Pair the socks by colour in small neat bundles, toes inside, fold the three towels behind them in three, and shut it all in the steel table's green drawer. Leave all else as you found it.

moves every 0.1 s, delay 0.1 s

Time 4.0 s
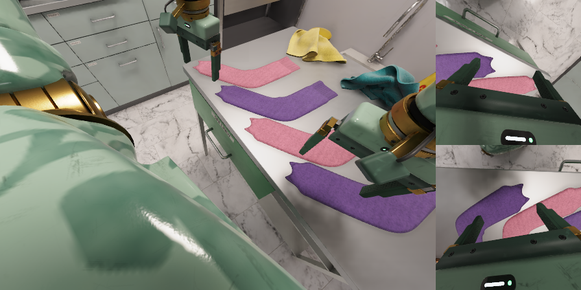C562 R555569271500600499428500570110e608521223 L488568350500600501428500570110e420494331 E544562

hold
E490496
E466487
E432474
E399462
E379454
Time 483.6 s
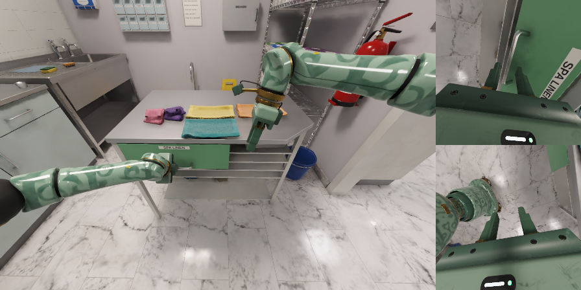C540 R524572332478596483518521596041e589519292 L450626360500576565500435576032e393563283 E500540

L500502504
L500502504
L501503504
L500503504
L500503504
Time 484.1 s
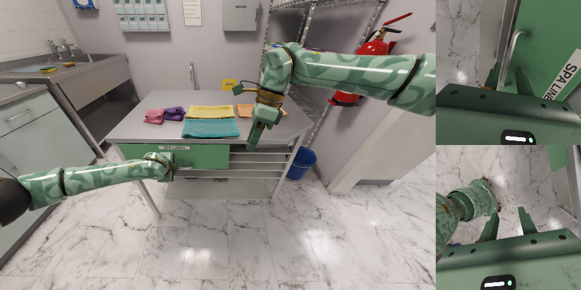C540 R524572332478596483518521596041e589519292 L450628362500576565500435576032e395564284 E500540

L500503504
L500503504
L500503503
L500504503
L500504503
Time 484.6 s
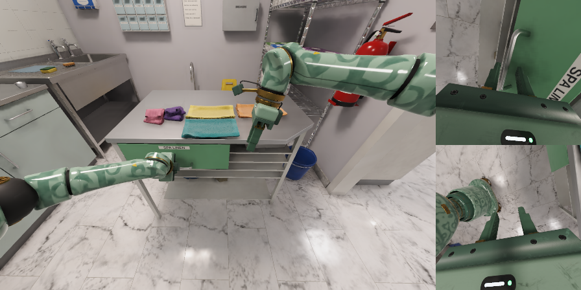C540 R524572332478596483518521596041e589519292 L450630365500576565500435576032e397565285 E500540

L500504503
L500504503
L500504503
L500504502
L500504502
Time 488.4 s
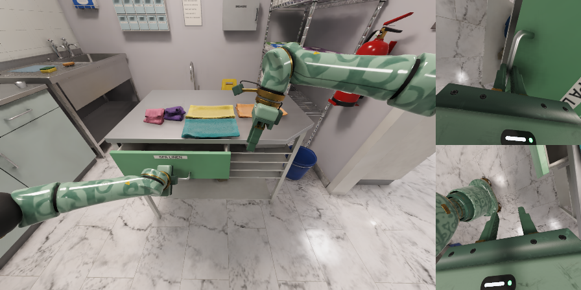C540 R524572332478596483518521596041e589519292 L450634351500576565500435576011e392569279 E500540

L501498474
L501498474
L501498474
L502498474
L502498474
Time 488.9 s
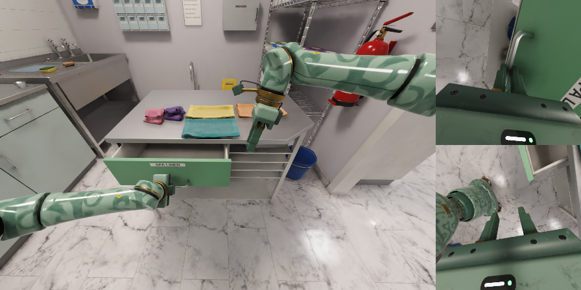C540 R524572332478596483518521596041e589519292 L449634340499576565500435576011e388570275 E500540

L502498474
L502498474
L502498473
L502498473
L502498473
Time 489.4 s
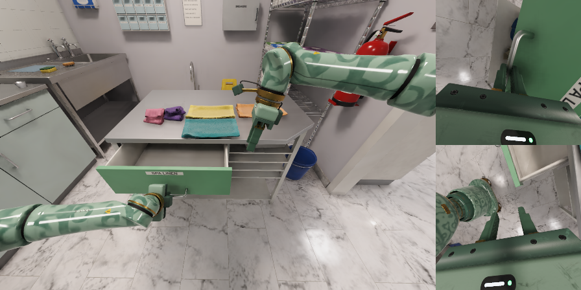C540 R524572332478596483518521596041e589519292 L449634329499576565500435576011e385571270 E500540

L502497474
L502497473
L502497473
L503497473
L503497474
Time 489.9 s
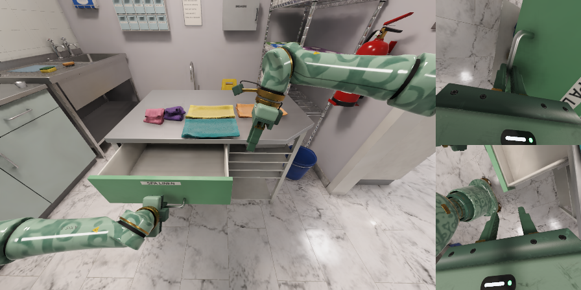C540 R524572332478596483518521596041e589519292 L449634318499576565500435576011e382573266 E500540

L503497473
L503497474
L503497475
L503497477
L503497481
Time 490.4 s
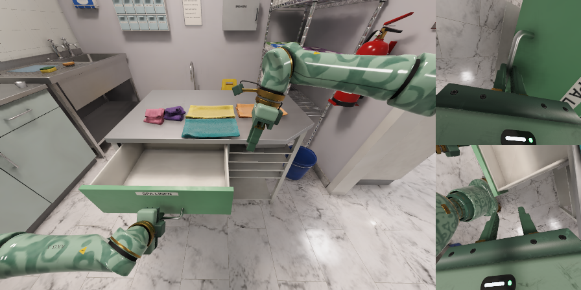C540 R524572332478596483518521596041e589519292 L449634308499576565500435576011e380575262 E500540

L503497485
L503497489
hold
hold
L500499499500500500500
hold
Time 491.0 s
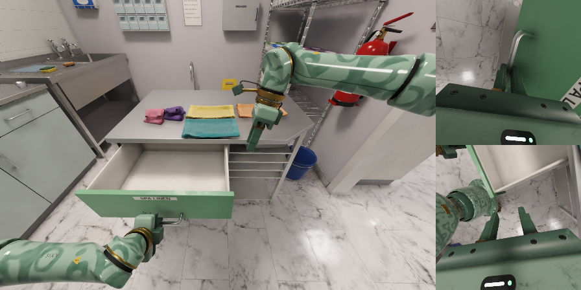C540 R524572332478596483518521596041e589519292 L449634305499576565500435576011e380576260 E500540

hold
hold
hold
L501499499500500500519
hold
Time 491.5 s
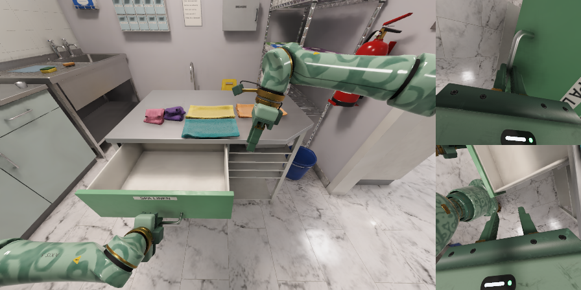C540 R524572332478596483518521596041e589520292 L449634305499576565500435576013e379576260 E500540

L500499499
hold
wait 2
L501495494495501499500
L502490488491501499500
L502488488490501499500
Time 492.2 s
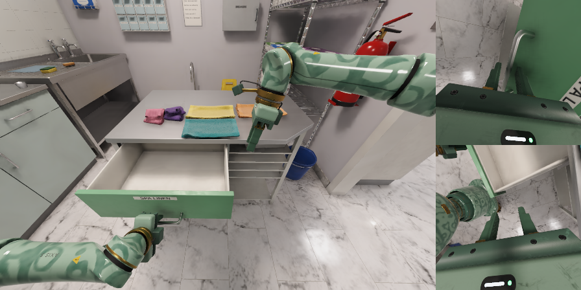C540 R524572332478596483518521596041e589520292 L449633304500578563500437578030e379575260 E500540

L502490490490501500500
L500490492490501500500
L500491491490500500500
L500494494
L500498498498500500500
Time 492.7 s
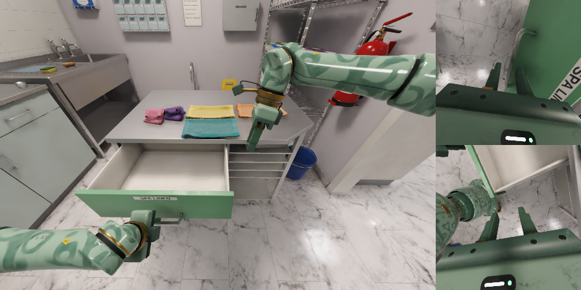C540 R524572332478596483518521596041e589520292 L449628299501588548501452588030e378571262 E500540

L500499500
hold
L500499499499500500503
R500500500 L500496496496500500500
R500500502501499500503 L500491493492500500503
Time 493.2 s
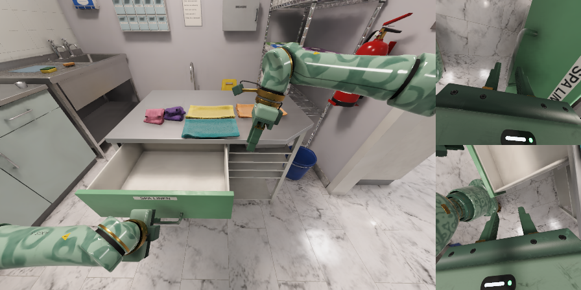C540 R524572332478596483518521596041e589520292 L449627298501589546501454589033e378570263 E500540

R500500503 L500485492488500500500
R500500504502499501500 L500479492485500501503
R500501505502499501500 L500474492484499501500
R500501505502499501506 L501471493484499500507
R499501505502499501500 L502466496485500498500
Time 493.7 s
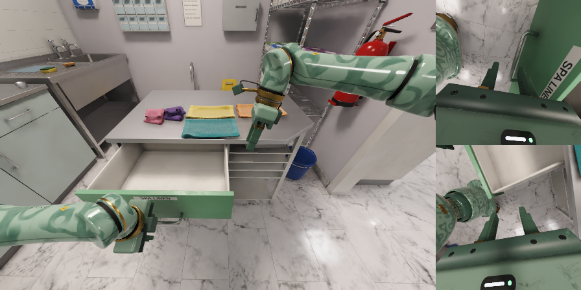C540 R524572334477596485516519597044e589520292 L449619294500597526501474597039e378563268 E500540

R499501506502498501503 L504461499487501495509
R500501507503498501500 L509454503490501493500
R500501508503498501503 L512452507492500493506
R500501509503498502500 L514459509493500493500
R500501509503498502504 L514468512494500493503
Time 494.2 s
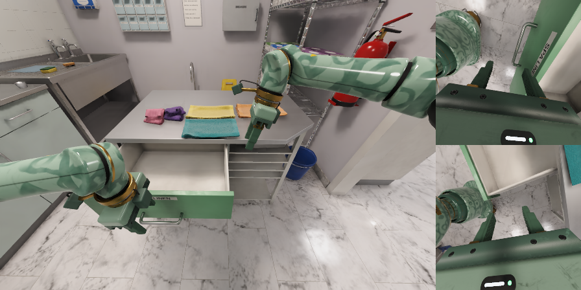C540 R524573338476596488513515598056e588521293 L452598295509599506500494600061e378549272 E500540

R499501509503498501500 L514477516497500494500
R499501509503498501504 L514480520499500496503
R499502509503498501500 L514483524500500496500
R500502508503498501504 L515484529500500496503
R500502508503498501500 L516486533500500496500
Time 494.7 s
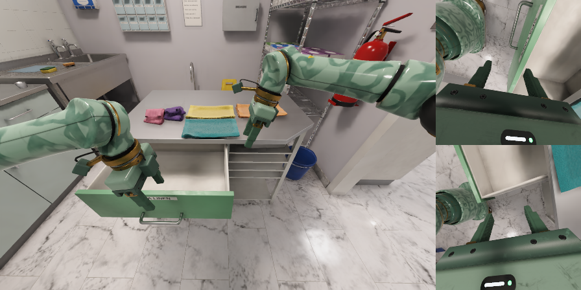C540 R523574343474596492509511599064e587522294 L460585304518598500500500600067e383544278 E500540

R499501509503498502504 L517487537501500497503
R499501510504498502500 L518489542501500497500
R500501509504498501504 L518490545501500496503
R500502509503498501500 L519492549501500496500
R499502509503498502500 L519493552501500496503
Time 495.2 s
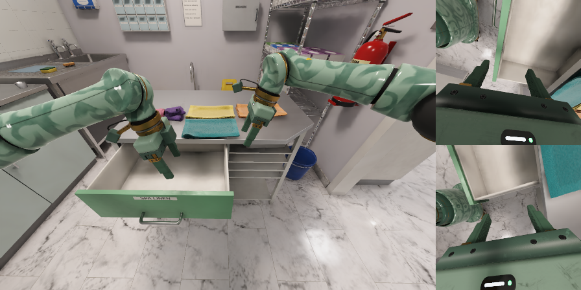C540 R523575348472596497505505600076e586524295 L469579324524597499501501600076e395543288 E500540

R499501509503498502500 L519495551501499497500
R500500508503498501504 L518497548501499497500
R499500506502498501500 L514498540
R499501504 L510499531501500498500
L506500517
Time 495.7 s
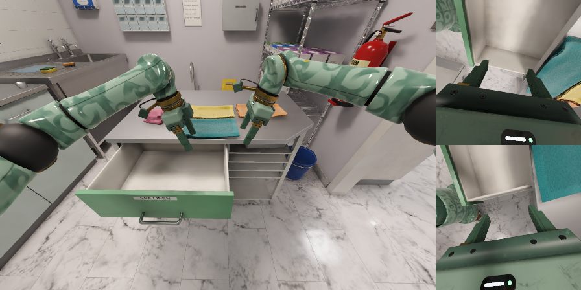C540 R523576353469595500501501600080e584525295 L478576349530595499501501600079e415542298 E500540

R500499500501500500500 L502500506
hold
hold
hold
hold
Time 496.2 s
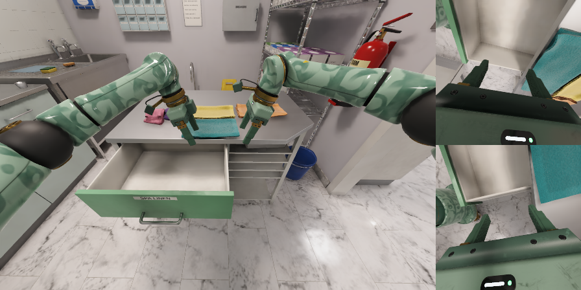C540 R523576353469595500501500600080e584525296 L480576354531595499501500600079e419542299 E500540

B502499500
B503497500
B504496500
B505495500
B506494500
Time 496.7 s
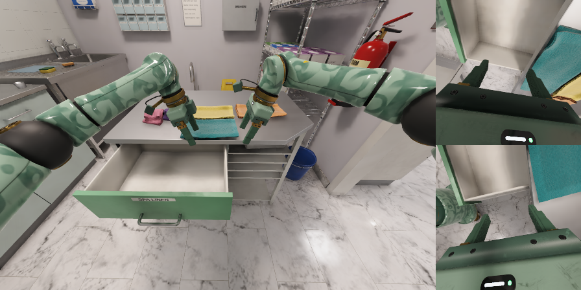C540 R522576353469595500501500600080e584525295 L480576354531595499501500600079e418542299 E500540

B508493500
B509493500
B510492500
B510491500
B511489500
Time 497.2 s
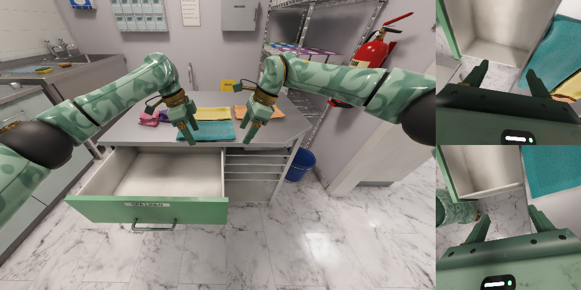C540 R523576353469595500501500600080e584525295 L480576354531595499501500600079e419542298 E500540

B512488500
B513488500
B514488499
B515487499
B516486500
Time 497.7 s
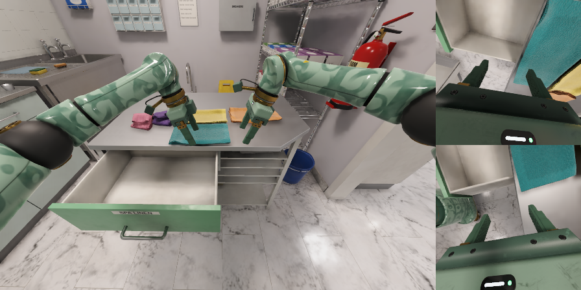C540 R523576353469595500501500600080e583525295 L480576354531595499501500600079e418542298 E500540

B517485500
B517485500
B517484500
B518484500
B518483500
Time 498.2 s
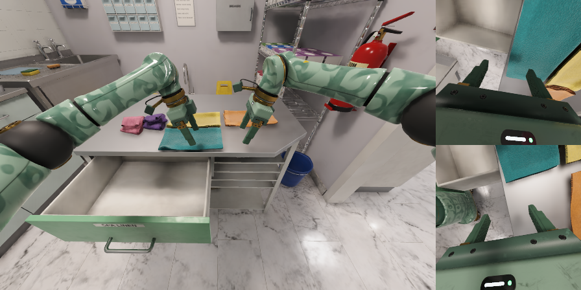C540 R523576353469595500501500600080e583525295 L480576354531595499501500600079e418542298 E500540

B519483500
B519483500
B519483499
B519483499
B519483500
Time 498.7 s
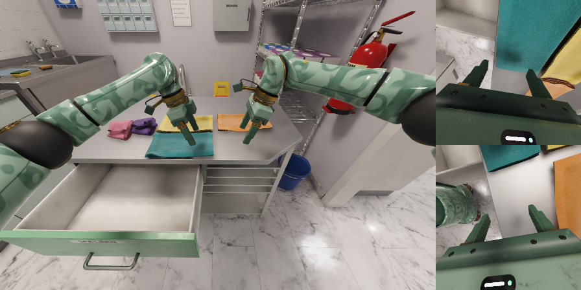C540 R523576353469595500501500600080e583525295 L480576354531595499501500600079e418542298 E500540

B519483500
B519483500
B519483500
B518484500
B518484500
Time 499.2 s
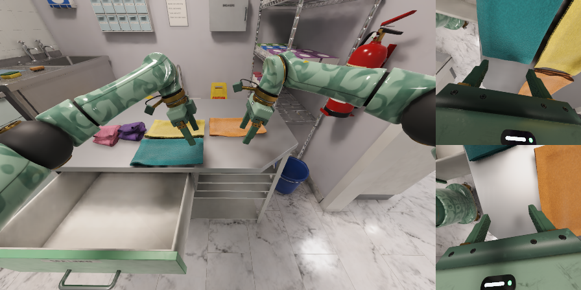C540 R523576353469595500501500600080e583525295 L480576354531595499501500600079e418542298 E500540

B517484499
B517484499
B516485500
B516486500
B515487500
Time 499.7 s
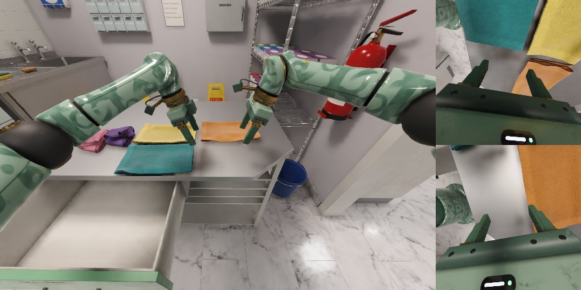C540 R522576353469595500501500600080e583525295 L479576354531595499501500600079e418542298 E500540

B515487500
B514487500
B513488500
B512489500
B511490500
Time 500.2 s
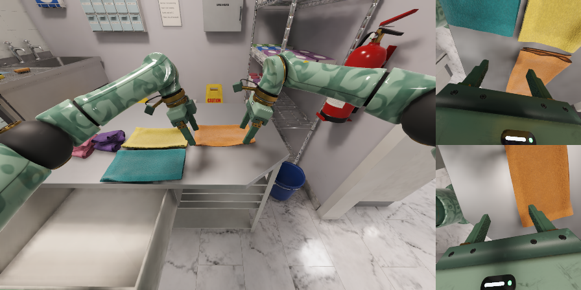C540 R522576353469595500501500600080e583525295 L479576354531595499501500600079e418542298 E500540

B510491500
B509492500
B507493500
B506494499
B506495499
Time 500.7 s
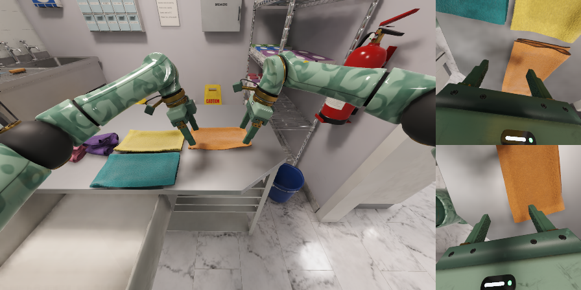C540 R523576353469595500501500600080e584525295 L480576354531595499501500600079e418542299 E500540

B505496500
B503497500
B502498500
hold
hold
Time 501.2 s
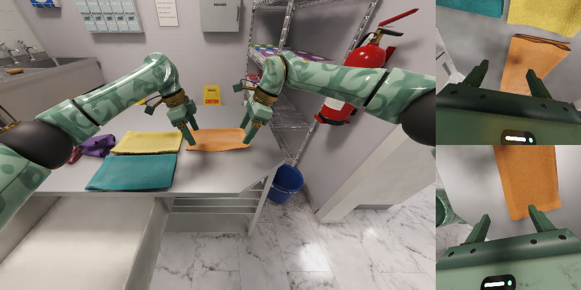C540 R523576353469595500501500600080e584526296 L480576354531595499501500600079e419542299 E500540

hold
hold
R499501506 L499501506
R499503515 L498503514500500500503
R498507521 L498506521
R498510523500500500503 L498509523
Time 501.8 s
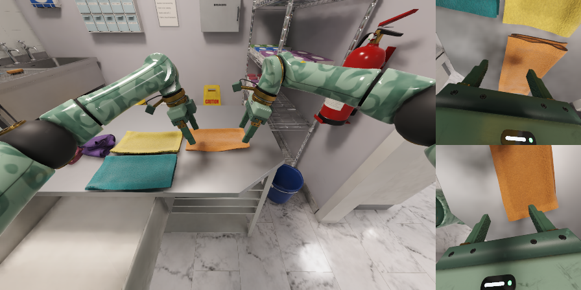C540 R522577356469595500501500600080e581526297 L479577356531595499501500600082e421542300 E500540

R499513522 L498511522501499500500
R500515520 L499514519
R500516516 L499516515
R500517512 L500517512
R500515508 L500515509
